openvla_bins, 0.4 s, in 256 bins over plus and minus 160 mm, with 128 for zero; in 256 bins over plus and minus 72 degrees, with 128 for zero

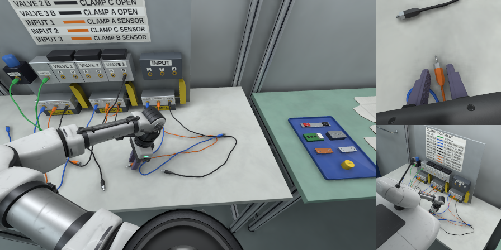R -212 148 658, -44 74 50, -44 -67 60, 29. Base. Head -4 48. Camera 604, 0 -67 -74

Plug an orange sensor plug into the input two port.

128 128 128 128 128 128 0 128 128 128 128 128
